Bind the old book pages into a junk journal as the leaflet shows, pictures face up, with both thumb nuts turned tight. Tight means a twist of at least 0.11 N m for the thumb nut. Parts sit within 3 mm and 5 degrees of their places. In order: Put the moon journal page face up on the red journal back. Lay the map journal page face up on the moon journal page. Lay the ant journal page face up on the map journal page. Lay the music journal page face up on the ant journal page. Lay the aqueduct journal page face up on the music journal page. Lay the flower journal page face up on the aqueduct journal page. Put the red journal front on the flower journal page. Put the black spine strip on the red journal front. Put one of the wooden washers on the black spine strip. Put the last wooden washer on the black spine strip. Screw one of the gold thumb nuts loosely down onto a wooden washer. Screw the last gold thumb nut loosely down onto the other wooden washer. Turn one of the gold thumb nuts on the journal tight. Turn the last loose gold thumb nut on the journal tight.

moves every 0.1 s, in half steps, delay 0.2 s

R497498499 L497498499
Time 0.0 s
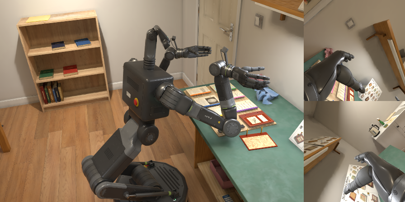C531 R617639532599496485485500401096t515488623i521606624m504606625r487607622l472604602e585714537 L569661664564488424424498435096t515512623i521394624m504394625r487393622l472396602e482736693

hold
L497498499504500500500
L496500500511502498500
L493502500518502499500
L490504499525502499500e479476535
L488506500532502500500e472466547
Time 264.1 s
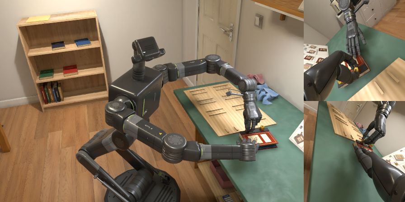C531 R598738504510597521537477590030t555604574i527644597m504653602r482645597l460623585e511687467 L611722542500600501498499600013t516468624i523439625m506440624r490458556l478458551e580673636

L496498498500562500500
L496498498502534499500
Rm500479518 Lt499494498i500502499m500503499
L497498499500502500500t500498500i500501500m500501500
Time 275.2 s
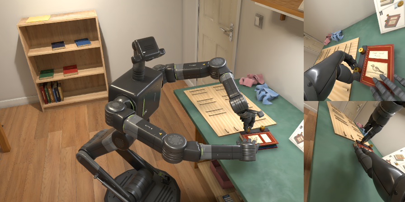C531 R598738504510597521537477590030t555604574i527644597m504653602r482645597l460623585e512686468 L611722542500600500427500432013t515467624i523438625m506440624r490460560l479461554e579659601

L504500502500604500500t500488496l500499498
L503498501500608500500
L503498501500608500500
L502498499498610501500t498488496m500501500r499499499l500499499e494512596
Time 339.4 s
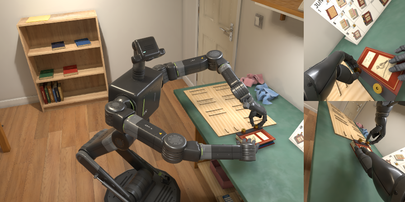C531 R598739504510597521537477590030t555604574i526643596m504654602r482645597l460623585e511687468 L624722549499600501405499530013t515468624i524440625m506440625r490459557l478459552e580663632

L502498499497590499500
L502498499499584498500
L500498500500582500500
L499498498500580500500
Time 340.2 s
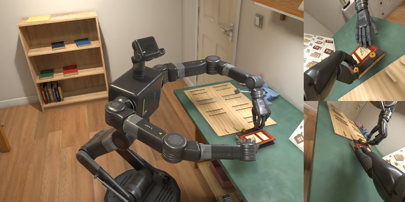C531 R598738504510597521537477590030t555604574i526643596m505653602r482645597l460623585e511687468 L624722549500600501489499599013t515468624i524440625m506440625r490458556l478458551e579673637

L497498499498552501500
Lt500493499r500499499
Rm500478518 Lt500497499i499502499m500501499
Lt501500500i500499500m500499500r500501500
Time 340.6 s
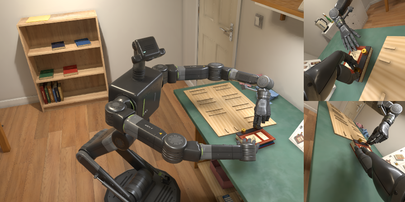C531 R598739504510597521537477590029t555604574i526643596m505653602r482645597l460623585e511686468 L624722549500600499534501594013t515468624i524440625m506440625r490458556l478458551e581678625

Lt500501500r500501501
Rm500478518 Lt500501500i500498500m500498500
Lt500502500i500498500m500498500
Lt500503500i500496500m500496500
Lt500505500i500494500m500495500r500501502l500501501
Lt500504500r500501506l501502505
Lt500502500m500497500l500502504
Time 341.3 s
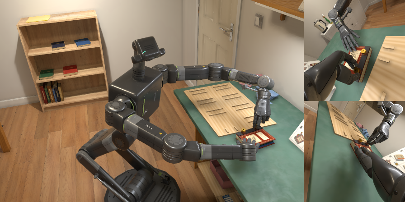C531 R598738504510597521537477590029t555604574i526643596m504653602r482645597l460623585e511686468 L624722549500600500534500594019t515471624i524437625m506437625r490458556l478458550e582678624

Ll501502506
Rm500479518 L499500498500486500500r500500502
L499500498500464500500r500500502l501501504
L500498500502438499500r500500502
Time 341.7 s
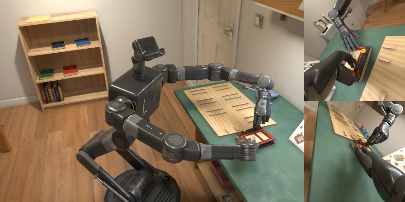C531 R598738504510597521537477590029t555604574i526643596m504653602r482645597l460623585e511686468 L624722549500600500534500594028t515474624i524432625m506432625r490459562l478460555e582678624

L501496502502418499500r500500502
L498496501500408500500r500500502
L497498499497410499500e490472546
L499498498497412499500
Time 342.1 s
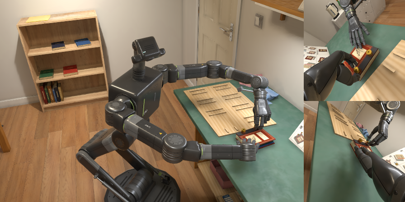C531 R598739504510597521537477590030t555604574i526643596m504653602r482645597l460623585e511686468 L625722549500600501488499599028t515474624i524432625m506432625r490459565l479461559e579677637

L499498498498412501500
L499498498500412500500
L499498498500406500500
L499498498500398500500
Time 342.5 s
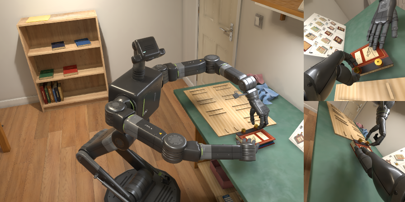C531 R598739504510597521537477590030t555604574i526643596m504653602r482645597l460623585e511687467 L625722549500600500439500579028t515474624i524432625m506432625r490459566l479461559e578672640

L500500500500394500500
L500498500502392499500
L498498501503390501500
L498498501501390502500e506500399
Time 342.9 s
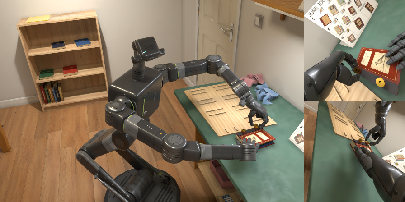C531 R598739504510597521537477590030t555604574i526643596m504653602r482645597l460623585e512687468 L625722549500600499403500523028t515474624i524432625m506432625r490459566l479461559e580671632

L497500502501392502500
L496500500503390501500e492490391
L496502500504402502500e485476400
L496498500503420501500e484470417
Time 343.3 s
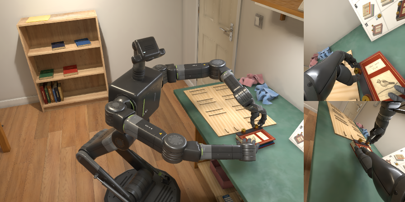C531 R598739504510597521537477590030t555604574i526643596m504653602r482645597l460623585e511687467 L625722549500600499419499442028t515474624i524432625m506432625r490459566l479461559e582670608

L497496502501446502500
L498498501500474500500e493492472
L498498501
hold
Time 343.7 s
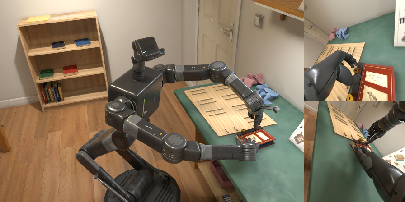C531 R598739504510597521537477590030t555604574i526643596m504654602r482645597l460623585e512687468 L624722549500600500454500411028t515474624i524432625m506432625r490459566l479461559e580667598

hold
hold
hold
Lt500496500i500504500m500505500
Lt500491500m500510500
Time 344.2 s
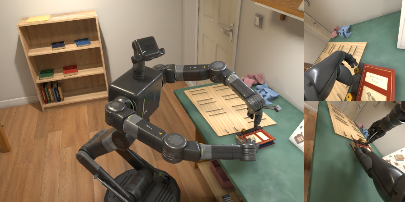C531 R598739504510597521537477590030t555604574i526643596m504654602r482645597l460623585e511686468 L624722549500600500457500410028t515474624i524432625m506432625r490459566l479461559e579666597

Li500504500m500504500
Lt500502500i500505500m500504500
Rm501478519 Lm500502500
Li500505500
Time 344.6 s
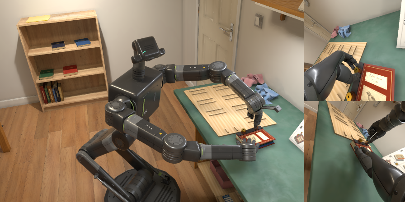C531 R598739504510597521537477590030t555604574i526643596m504654602r482645597l460623585e511686468 L624722549500600500457500410018t515470625i524436625m506438625r490459566l479461559e579666597

Lt500493499i499500499m500500499
Lt501488498i499501499m500501499r500500498l500499498
Lt501485497i499502499m500503498r500500497l501500497
Lt501488497
L501498502500512500500i499504499r500500497l501499497e501490506
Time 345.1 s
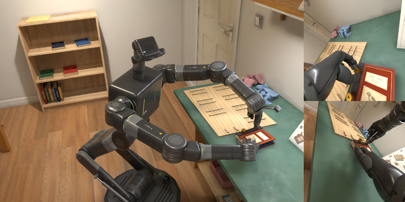C531 R598739504510597521537477590030t555604574i526643596m505654602r482645597l460623585e511686468 L624722549500600500457500410016t515470624i523440625m506440624r490459566l479461559e579666597

L502498503500534500500r500500497l501500497e503476526
Rm500477519 L502498503500560500500
L502498503500586500500r500500497l500500498e508474574
L502498503500602500500m499504499l500500498
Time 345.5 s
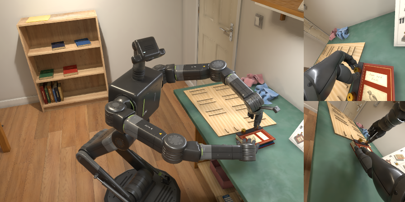C531 R598739504510597521537477590030t555604574i526643596m505654601r482645597l460623585e511686467 L624722549500600500448500415014t515468624i523440625m507440624r490459561l479460555e580663599

L501498502500606500500
L503498501500608500500t500489497r500499498l500499498
L503498501498608501500
L501498502498610501500
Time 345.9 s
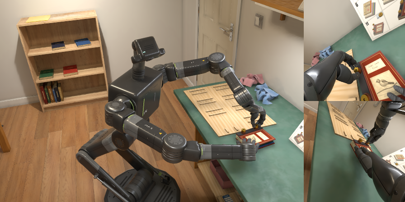C531 R598738504510597521537477590029t555604574i526643596m504653602r482645597l460623585e512686468 L624722549500600500407500464014t516469624i523440625m506441624r490460559l479461553e581660616

L500500500497608499500r500499499l500499499e489516580
L500500500499604498500
L500498500499594498500
L501498497498586501500t499491497i500505498r499499499l500499500
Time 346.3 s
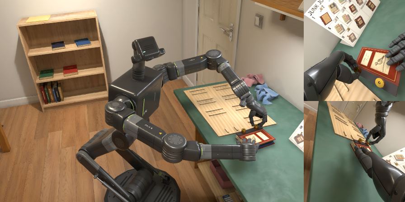C531 R598738504510597521537477590029t555604574i526643596m504653602r482645597l460623585e512686468 L624722549499600501407499537013t515468624i523439625m506441624r490459557l479459551e579663634

L501498497498582501500
Rm501478518 L499498498497582499500
L499498498497582499500e507552484
Rm501479518 L499498498500588500500e510566462
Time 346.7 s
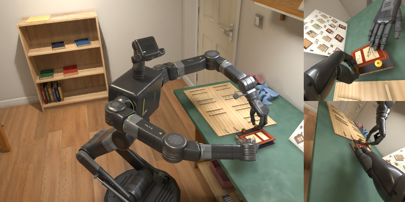C531 R598738504510597521537477590029t555604574i526643596m504653602r482645597l460623585e512687468 L624722549499600501452499588013t514468624i524440624m505441625r490457556l478458551e579669639

L499498498500592500500
L497498499498584501500
L496498498497566499500
L496498498499538498500
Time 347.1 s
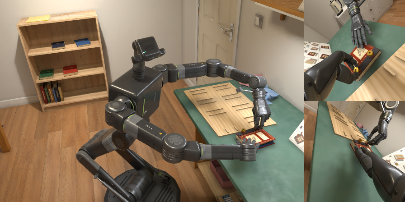C531 R598739504510597521537477590029t555604574i526643596m505653602r482645597l460623585e511687467 L624722549500600500504500600013t514468624i524440624m506441625r489457556l478458551e580677632

Rm500478519 L496498498502516499500t501493498i499503499
Lt500497500i500501500m500501500
Lt501500500i500499500m500499500
Lt500501500i500498500m500498500
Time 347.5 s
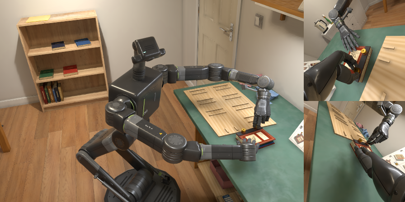C531 R598739504510597521537477590030t555604574i526643596m505653602r482645597l460623585e511687467 L624722549500600499534501594013t514468624i524440624m505441625r489457556l478458551e582679625

Rm500478519 Lt500501500i500497500m500497500
Lt500502499i500497500m500497500
Lt500503499i500496500m500496500
Rm500478519 Lt501503499
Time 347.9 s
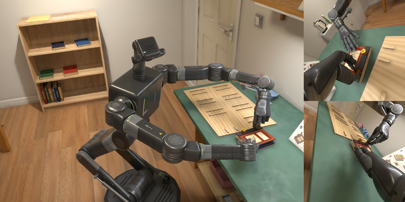C531 R598739504510597521537477590030t555604574i526643596m505654602r482645597l460623585e511687467 L624722549500600500535500594018t513471624i524438624m505438625r489457556l478458551e582679624

Lt501502500m500496500r500501501l500501501
Lt501501501i500498501r500501504
L498498501500496500500i500498501m501497501l501502505
L500498500500476500500i500498501r500501507l501501503
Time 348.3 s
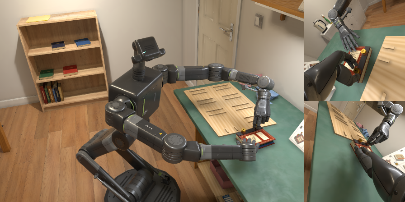C531 R598739504510597521537477590030t555604574i526643596m504654602r482645597l460623585e511687467 L624722549500600500535500594025t514474623i524435624m505434625r490458557l478459551e582679624

L501498502500452500500l501501506
L501500502500428500500t501501500i500499500r500501505
L498498501500412500500r500500502l500501504e487478568
L497496499500408500500r500500502l500500502
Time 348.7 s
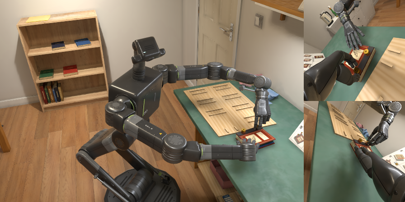C531 R598739504510597521537477590030t555604574i526643596m504654602r482645597l460623585e511687467 L624722549500600500505500600027t515474624i524432625m506432626r490459564l479460557e580679632

L497496499500412500500
Rm500478518 L499500498500414500500
L499500498500414500500
L499498498499414498500
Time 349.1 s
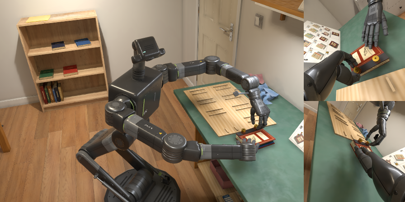C531 R598738504510597521537477590030t555604574i526643596m504653602r482645597l460623585e511686467 L624722549500600501453499588028t515475624i524432625m506432626r490459566l478461559e579674639

L499498498500406500500
L500498500500398500500
L500498500500392500500
L500498500502392499500
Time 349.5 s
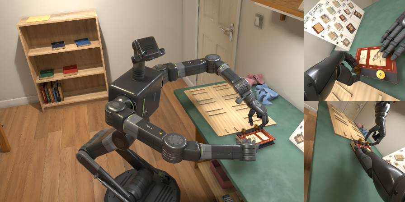C531 R598738504510597521537477590029t555604574i526643596m504653602r482645597l460623585e512687468 L624722549499600500410499543028t515475624i524432625m506432626r490459566l478461559e579671637

L500498500502392499500e509496404
L498500501503392501500
L496498500501392502500e498502394
L496500500501390502500e490486392
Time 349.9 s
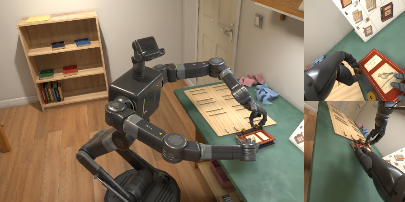C531 R598739504510597521537477590029t555604574i526643596m504653602r482645597l460623585e512687468 L625722549500600499404500471028t515475624i524432625m506432626r490459566l478461559e582670622

L496500500501406502500e485472407
L496498500503426501500e483472424
L496498500501456502500
L498498501501482502500
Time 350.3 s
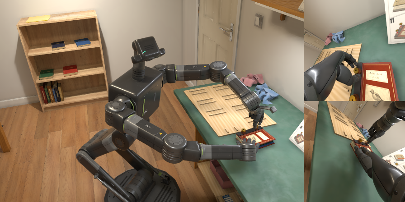C531 R598738504510597521537477590029t555604574i526643596m504653602r482645597l460623585e511686468 L624722549500600499445500416028t515475624i524432625m506432626r490459566l478461559e581668603

hold
hold
hold
hold
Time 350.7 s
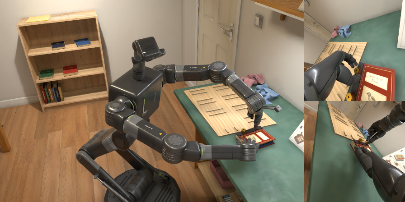C531 R598739504510597521537477590029t555604574i526643596m504653602r482645597l460623585e511687467 L624722549500600500457500410028t515475624i524432625m506432626r490459566l478461559e579666597

hold
L499498498
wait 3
Lt500496500i500504500m500505500
Lt500490500i500505500m500506500
Lt500493500i500505500m500506500
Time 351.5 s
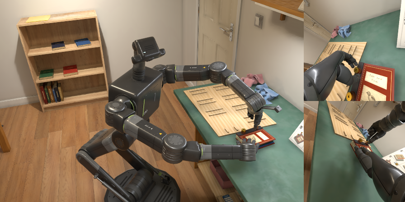C531 R598739504510597521537477590029t555604574i526643596m504653602r482645597l460623585e511687467 L624722549499600500457500410028t515475624i524432625m506432626r490459566l478461559e579666596

Rm500479519 Li500505500m500506500
Lt500502500i500505500
Lt500496499i500501500m500502499r500500499
Rm501479518 Lt500491498i499501499m500502498r500500498l501500498
